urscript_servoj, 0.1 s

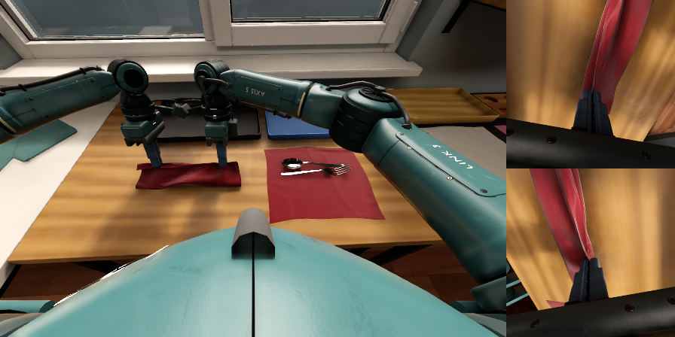R joints 82 -6 -85 58 -84 98 -27, 441 83 41, -30 -1 -95, 95 3 -30, 2. L joints 82 49 -86 92 97 -101 -44, 437 262 44, -31 0 -95, -95 -3 31, 2. Torso joints 310. Base. Head 0 52. Camera 105 0 431, 62 0 -78, 0 -100 0
servoj([1.4244, -0.1075, -1.4890, 1.0124, -1.4734, 1.7172, -0.4636]) # right
rq_move(251) # right
servoj([1.4246, 0.8545, -1.4986, 1.5985, 1.6881, -1.7657, -0.7765]) # left
rq_move(251) # left
set_torso([0.310])
set_base([0.000, 0.000, 0.0000])
set_head([0.0007, 0.8994])

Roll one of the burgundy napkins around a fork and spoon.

servoj([1.4206, -0.1310, -1.4910, 0.9363, -1.4695, 1.7258, -0.5151]) # right
rq_move(255) # right
servoj([1.4194, 0.8238, -1.5017, 1.5385, 1.6885, -1.7750, -0.8050]) # left
rq_move(255) # left
set_head([0.0007, 0.8983])
